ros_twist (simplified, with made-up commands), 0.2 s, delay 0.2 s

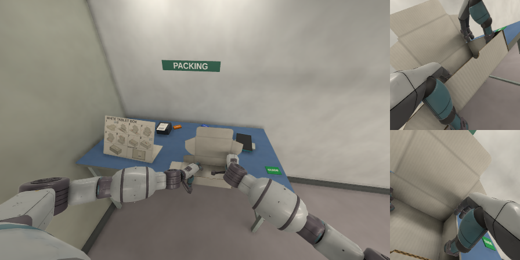R 696 -39 883, 32 -8 -95, 95 1 32, 83, tips 22 7 154, 30 111 155, 6 109 155. L 623 170 802, 26 -11 -96, -92 26 -28, 118, tips 22 9 151, 30 -129 153, 6 -129 155. Base. Head 17 36. Camera 123 25 1551, 78 23 -58, 29 -96 0

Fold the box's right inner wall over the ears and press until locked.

right_twist: {linear: {x: 0.002, y: 0.000, z: -0.001}, angular: {x: 0.00, y: 0.00, z: 0.00}}
right_gripper: {position: 0.068}
right_thumb: {thumb_x: -0.008, thumb_y: 0.012, thumb_z: -0.005}
right_index: {index_x: 0.000, index_y: 0.000, index_z: 0.000}
right_middle: {middle_x: 0.000, middle_y: 0.000, middle_z: 0.000}
left_twist: {linear: {x: 0.000, y: 0.000, z: 0.000}, angular: {x: 0.00, y: 0.00, z: 0.00}}
left_gripper: {position: 0.103}
left_thumb: {thumb_x: 0.000, thumb_y: 0.000, thumb_z: 0.000}
left_index: {index_x: 0.000, index_y: 0.000, index_z: 0.000}
left_middle: {middle_x: -0.002, middle_y: -0.011, middle_z: 0.005}
cmd_vel: {linear: {x: 0.000, y: 0.000}, angular: {z: 0.00}}
head: {pan: 0.00, tilt: 0.00}
